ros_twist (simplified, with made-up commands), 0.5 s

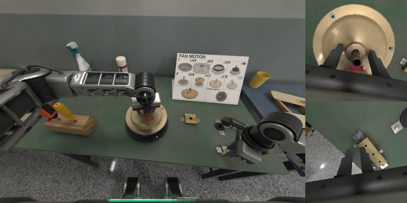R 238 -313 56, 0 0 -100, 84 -55 0, 19. L 409 31 99, 25 5 -97, 17 -99 0, 58. Base. Head 0 49. Camera 118 0 496, 66 0 -75, 0 -100 0

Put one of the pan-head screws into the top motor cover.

right_twist: {linear: {x: 0.000, y: 0.001, z: -0.013}, angular: {x: 0.00, y: 0.00, z: 0.00}}
right_gripper: {position: 0.019}
left_twist: {linear: {x: -0.007, y: 0.000, z: 0.022}, angular: {x: 0.00, y: 0.00, z: 0.00}}
left_gripper: {position: 0.058}
cmd_vel: {linear: {x: 0.000, y: 0.000}, angular: {z: 0.000}}
head: {pan: 0.00, tilt: 0.00}
